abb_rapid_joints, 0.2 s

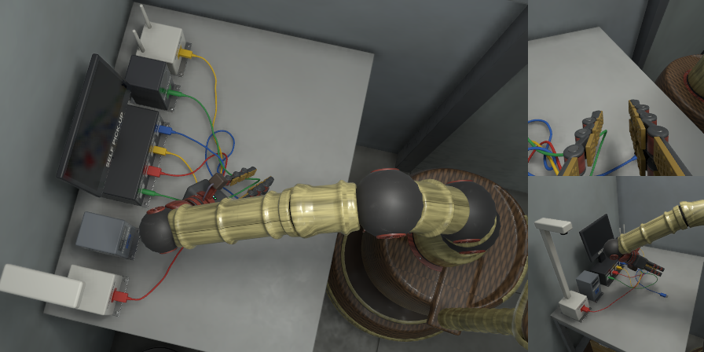R joints -23 20 17 82 -26 104 -43, 494 68 125, -42 -63 -65, -89 42 17, 34. Torso joints 23. Camera 393 317 1491, 6 -19 -98, -94 -33 0
MoveAbsJ [-22.6,19.7,16.6,82.4,-25.7,103.8,-42.6], vmax, fine, tool0;
g_MoveTo 33.6;
Set_torso [23.3];

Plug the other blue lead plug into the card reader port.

MoveAbsJ [-20.5,21.6,16.1,80.1,-20.5,107.4,-36.7], vmax, fine, tool0;
